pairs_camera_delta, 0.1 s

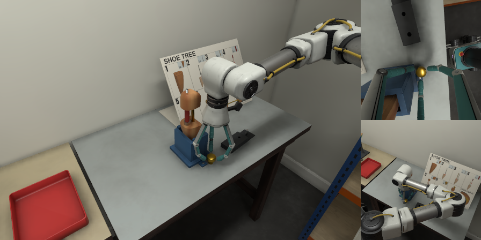R 104 117 752, 0 81 59, -5 59 -80, 41, tips 0 -27 199, 23 14 199, -24 13 199. Base. Camera 577, -1 -81 -59

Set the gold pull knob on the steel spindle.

position x=+0 y=+9 z=+6 rotation rx=+0.0 ry=-0.1 rz=+0.1 grip=+1 thumb thumb_x=+0 thumb_y=+1 thumb_z=+0 index index_x=+0 index_y=+0 index_z=+0 middle middle_x=+0 middle_y=+0 middle_z=+0 | base forward=+0 left=+0 turn_left=+0.0
